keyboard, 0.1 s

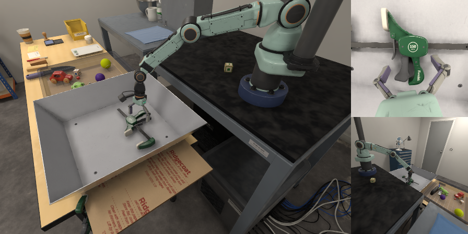R -172 561 626, -13 97 -20, -84 0 54, 92. Camera 581, 0 67 75, 100 1 0

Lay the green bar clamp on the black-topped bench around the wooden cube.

-
